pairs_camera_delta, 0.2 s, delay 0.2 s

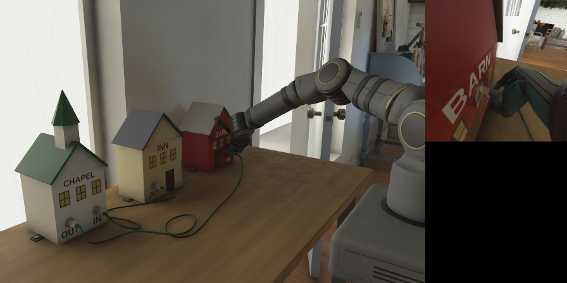R 62 43 1283, -46 64 61, 68 -20 71, 3, tips 9 27 90, 15 47 92, 6 38 52. Base. Camera 1181, 0 -96 -27

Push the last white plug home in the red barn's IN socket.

position x=-1 y=+0 z=+1 rotation rx=+0.0 ry=-0.1 rz=+0.0 grip=+12 thumb thumb_x=+1 thumb_y=-10 thumb_z=+0 index index_x=-1 index_y=+11 index_z=-1 middle middle_x=+0 middle_y=-1 middle_z=+3 | base forward=+0 left=+0 turn_left=+0.0
